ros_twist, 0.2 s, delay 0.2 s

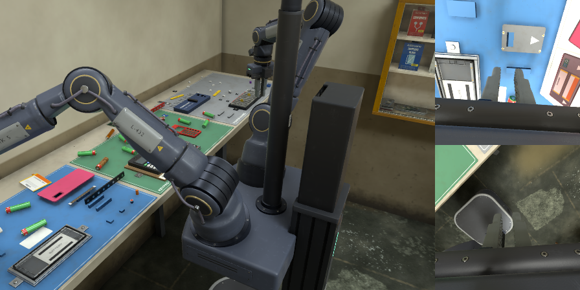R 201 -468 1024, 0 0 -100, -57 -82 0, 15. L 507 492 924, -1 0 -100, 100 -2 -1, 20. Base. Camera -263 790 1535, 40 -77 -49, -89 -46 1

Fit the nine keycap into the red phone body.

right_twist: {linear: {x: -0.001, y: 0.003, z: 0.001}, angular: {x: 0.00, y: 0.00, z: 0.00}}
right_gripper: {position: 0.015}
left_twist: {linear: {x: 0.031, y: 0.233, z: -0.068}, angular: {x: -0.01, y: 0.03, z: 0.51}}
left_gripper: {position: 0.020}
cmd_vel: {linear: {x: 0.000, y: 0.000}, angular: {z: 0.00}}
